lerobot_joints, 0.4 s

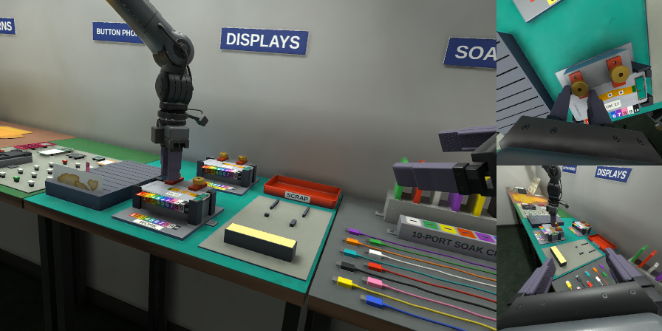R joints -66 48 -24 143 9 6 154, 173 -88 250, 69 68 -26, 72 -58 38, 94. L joints 82 63 -122 98 -52 -9 -94, 396 408 82, 0 0 -100, -61 -79 0, 33. Torso joints 592. Base. Camera -270 28 316, 93 26 -25, 29 -95 10
{"right_j1.pos": -66.2, "right_j2.pos": 48.3, "right_j3.pos": -24.5, "right_j4.pos": 143.3, "right_j5.pos": 9.1, "right_j6.pos": 6.5, "right_j7.pos": 153.9, "right_grip.pos": 100, "left_j1.pos": 82.3, "left_j2.pos": 62.9, "left_j3.pos": -122.0, "left_j4.pos": 98.3, "left_j5.pos": -51.9, "left_j6.pos": -8.8, "left_j7.pos": -94.3, "left_grip.pos": 35, "t1.pos": 592.3, "forward.pos": 0.0, "left.pos": 0.0, "turn_left.pos": 0.0}

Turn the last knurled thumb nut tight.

{"right_j1.pos": -66.2, "right_j2.pos": 48.1, "right_j3.pos": -24.7, "right_j4.pos": 143.2, "right_j5.pos": 9.1, "right_j6.pos": 6.5, "right_j7.pos": 153.8, "right_grip.pos": 100, "left_j1.pos": 81.9, "left_j2.pos": 59.0, "left_j3.pos": -120.7, "left_j4.pos": 94.5, "left_j5.pos": -52.8, "left_j6.pos": -7.0, "left_j7.pos": -93.5, "left_grip.pos": 35, "t1.pos": 592.3, "forward.pos": 0.1, "left.pos": -0.1, "turn_left.pos": 0.0}
